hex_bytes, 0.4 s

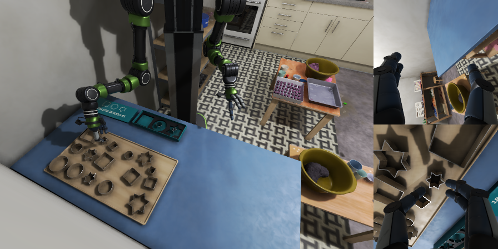R -437 752 540, 0 100 0, -13 0 99, 39, tips 0 -29 146, 12 27 146, -12 27 147. L 276 671 645, 17 32 -93, -6 95 31, 126, tips 0 75 145, 12 -74 147, -12 -74 147. Base. Camera 1612, 1 77 64, 100 -1 0

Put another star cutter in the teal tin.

8087F58B1800800800B1B800800800800800800800800800800800800800800800000800800800800800800800800800800800800
